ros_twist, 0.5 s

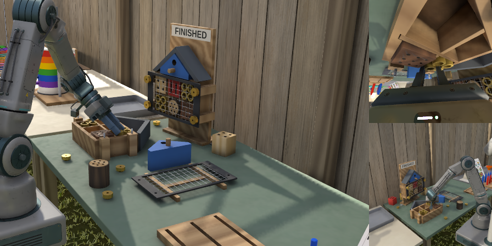R 477 137 85, 46 -54 -70, 77 64 1, 28. Base. Camera -269 -1219 597, 58 76 -30, 80 -60 3

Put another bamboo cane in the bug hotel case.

twist: {linear: {x: 0.000, y: 0.000, z: 0.001}, angular: {x: -0.02, y: 0.00, z: 0.00}}
gripper: {position: 0.043}
cmd_vel: {linear: {x: 0.000, y: 0.000}, angular: {z: 0.000}}
